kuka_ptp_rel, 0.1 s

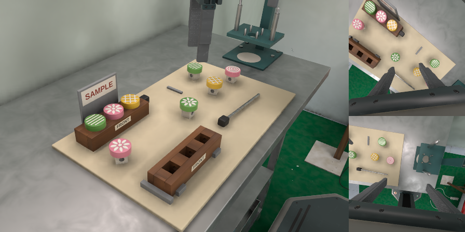R joints 113 7 -79 104 -65 98 -80, 436 72 244, 0 0 -100, 0 -100 0, 128. L joints -30 136 29 113 123 -68 87, 519 348 162, -1 2 -100, 73 -69 -2, 79. Torso joints 616. Base. Camera 158 953 464, 46 -67 -58, -81 -59 4

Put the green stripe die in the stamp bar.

L: PTP_REL {A1 -3.37, A2 0.92, A3 3.20, A4 -0.92, A5 -1.21, A6 -0.13, A7 6.05}
L: GRIP(72.0)
